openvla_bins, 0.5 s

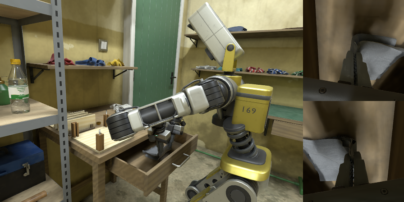R 101 249 972, -24 97 -4, 81 17 -56, 4. L 47 254 897, 10 91 41, -80 -17 57, 2. Base. Camera 1182, 6 -97 -22

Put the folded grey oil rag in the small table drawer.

132 133 126 128 128 128 12 132 134 126 128 128 128 13 128 128 128
